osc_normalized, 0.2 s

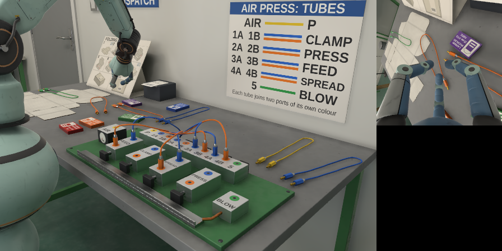R 594 232 112, 31 62 -72, -12 -73 -67, 27, tips 0 -22 147, 19 11 147, -19 11 147. Base. Camera -382 -778 406, 78 52 -34, 55 -83 0

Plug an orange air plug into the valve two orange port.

[0.013, 0.016, -0.247, 0.086, 0.141, 0.089, 0.62, 0.000, 0.000, 0.000, 0.000, 0.000, 0.000, 0.000, 0.000, 0.000, 0.000, 0.000, 0.000]
